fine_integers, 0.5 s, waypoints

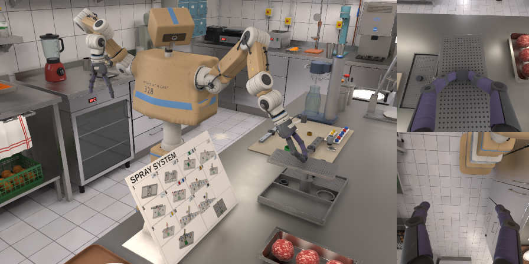R 288 -193 289, 0 0 -100, 0 100 0, 126, tips 0 -74 146, 0 74 147. L 205 762 200, -3 61 -79, 100 7 2, 17, tips 0 16 145, 0 -18 146. Base. Camera 1331 1062 774, -76 -51 -40, -56 83 1
28788,-19297,28901,-17,-31394,-2,12610,0,-7438,14612,0,7363,14674,20522,76167,20022,-17660,-19116,-6199,1696,0,1591,14533,0,-1764,14603,0,0,0

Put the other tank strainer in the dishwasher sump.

28788,-19204,28934,-17,-31407,1,12610,0,-7436,14613,0,7360,14675,22616,75920,9588,-18354,-18118,-6714,237,0,-939,13236,0,2022,12410,15,2,0
